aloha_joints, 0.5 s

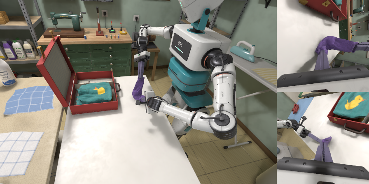R joints 66 63 -76 138 79 -49 54, 353 -56 139, 20 67 -72, 38 -72 -57, 4. L joints 58 58 -91 115 -67 32 26, 350 43 25, -2 -82 -58, -1 -58 82, 0. Torso joints 346. Base. Camera 618 729 681, -24 -74 -63, -96 26 7
[1.018, 1.014, -1.590, 2.005, -1.177, 0.558, 0.448, 0.00, 1.158, 1.107, -1.319, 2.406, 1.375, -0.850, 0.945, 0.03, 0.346, 0.000, 0.000, 0.000]

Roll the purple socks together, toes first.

[1.018, 1.014, -1.590, 2.005, -1.177, 0.558, 0.448, 0.01, 1.245, 0.888, -1.331, 2.371, 1.377, -1.006, 0.905, 0.00, 0.346, 0.000, 0.000, 0.000]
